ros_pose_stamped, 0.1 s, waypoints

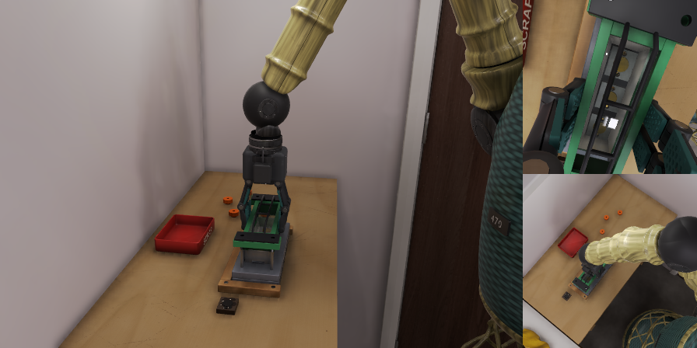R 579 -166 972, 0 1 -100, -98 19 0, 59. Camera 631 663 1364, -5 -94 -34, -100 5 1
pose: {position: {x: 0.5788, y: -0.1658, z: 0.9719}, orientation: {x: -0.637, y: 0.771, z: 0.001, w: 0.003}}
gripper: {position: 0.0590}

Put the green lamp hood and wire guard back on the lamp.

pose: {position: {x: 0.5791, y: -0.1664, z: 0.9583}, orientation: {x: -0.638, y: 0.770, z: 0.000, w: 0.003}}
gripper: {position: 0.0523}
